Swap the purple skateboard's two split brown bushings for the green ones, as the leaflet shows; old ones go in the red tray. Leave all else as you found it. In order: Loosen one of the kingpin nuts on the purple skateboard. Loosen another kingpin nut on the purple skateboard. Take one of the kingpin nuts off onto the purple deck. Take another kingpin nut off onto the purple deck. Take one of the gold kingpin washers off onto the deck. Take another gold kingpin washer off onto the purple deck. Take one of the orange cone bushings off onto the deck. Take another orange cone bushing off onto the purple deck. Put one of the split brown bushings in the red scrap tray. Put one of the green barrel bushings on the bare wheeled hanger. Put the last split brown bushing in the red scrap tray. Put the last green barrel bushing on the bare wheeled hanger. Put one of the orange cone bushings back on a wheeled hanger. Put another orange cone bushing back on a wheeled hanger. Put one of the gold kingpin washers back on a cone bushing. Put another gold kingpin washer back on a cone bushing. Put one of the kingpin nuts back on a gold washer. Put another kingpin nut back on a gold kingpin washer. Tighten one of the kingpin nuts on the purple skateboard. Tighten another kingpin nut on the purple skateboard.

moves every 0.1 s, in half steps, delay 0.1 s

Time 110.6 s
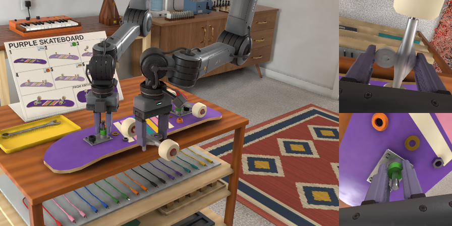C524 R453655550500600500600500494024e474583636 L493635501500600500424500435064e552583562

hold
hold
hold
hold
R500482500
R500460500
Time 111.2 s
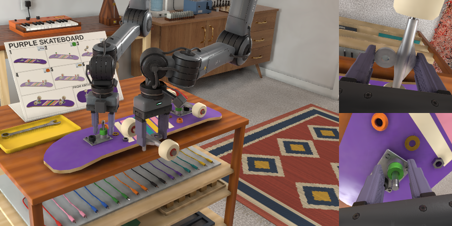C524 R453653550500600500600500494040e474583636 L493635501500600500424500435064e552583562

R500438500
R505426508 L498498502
R517442537 L487496513
R531468568 L474496528
R539488585 L459498545
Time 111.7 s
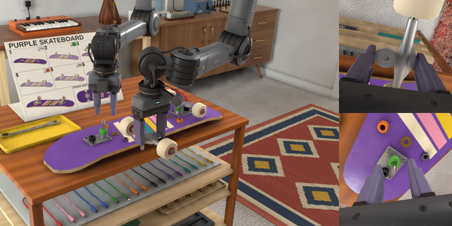C524 R457638558500600500600500494040e483584644 L490635504500600500424500435064e552583562

R541498589500500500500 L450498554
R541502589 L446496556500500502500
R541502589 L444494559
R541500587 L444494559
R541500587 L444496559
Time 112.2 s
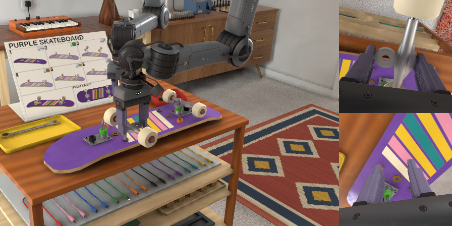C524 R468638583500600500600500494040e491581669 L475634520500600500424500435064e551583560

R541502585 L444496559
R538502579 L444496559
R529500562 L444494559
R519500541 L444494559
R510500521 L444496557
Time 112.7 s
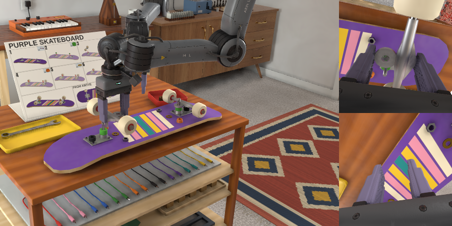C524 R477638601500600500600500494040e489573690 L460634537500600500424500435064e544582557

L446496554
L455494546
L467496535
L483498517
hold
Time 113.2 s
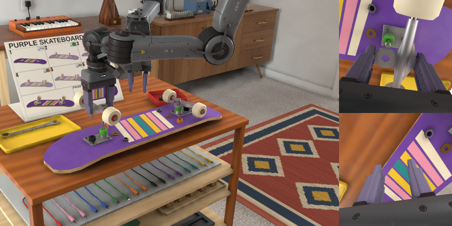C524 R477638602500600500600500494040e489572690 L450634548500600500424500435064e537581555

L500496500
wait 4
L500498500
hold
hold
L500514500
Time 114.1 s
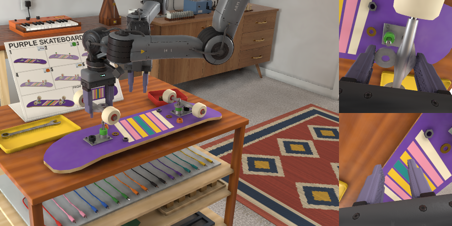C524 R477638602500600500600500494040e490572690 L450634548500600500424500435064e537581555

L500530500
L500540498
L498544500
L498536500
L500524498
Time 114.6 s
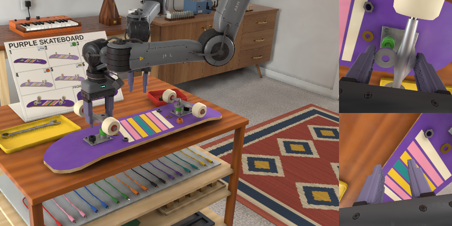C524 R477638602500600500600500494040e489572690 L450644548500600500424500435064e537581550

L500518500
L500516500
hold
L500500498
hold
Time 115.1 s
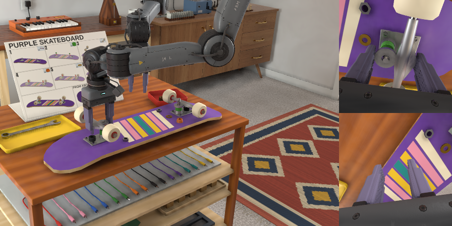C524 R477638602500600500600500494040e490572690 L450648548500600500424500435064e537580548

hold
L500510500
L500522500
L500524500
L498520500500500500515
hold
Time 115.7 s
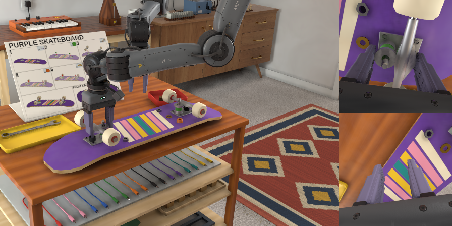C524 R477638602500600500600500494040e490572690 L450652548500600500424500435064e536580546

L498500500
L500500500
hold
hold
hold
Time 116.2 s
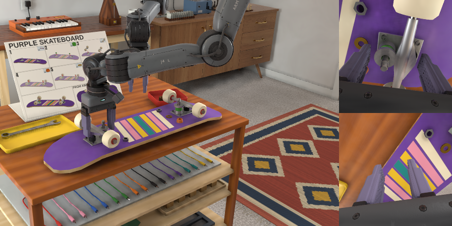C524 R477638602500600500600500494040e489572690 L450653548500600500424500435079e536580545

hold
L500486500
L500468500
L500450500
L500440500
L500448500
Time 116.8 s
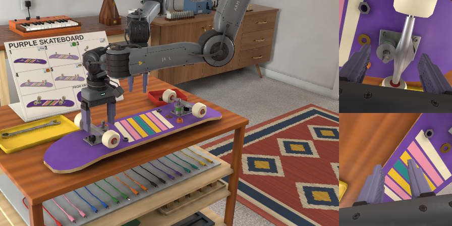C524 R477638602500600500600500494040e490572690 L450645548500600500424500435079e537581550

L500462500
L500480500
L500494500
hold
hold
B499501498
